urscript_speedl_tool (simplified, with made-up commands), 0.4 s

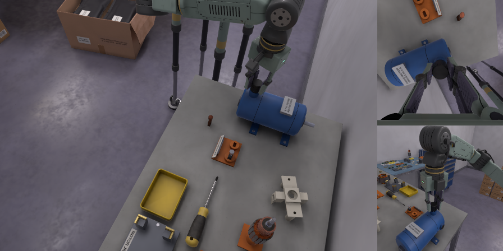R 218 614 535, 0 100 0, -72 0 69, 28. Camera 768, 3 84 54, 100 -4 0

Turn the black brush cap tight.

speedl(in_tool([0.000, -0.002, 0.001, 0.00, 0.00, 2.11]), a=5)
rq_move(255)
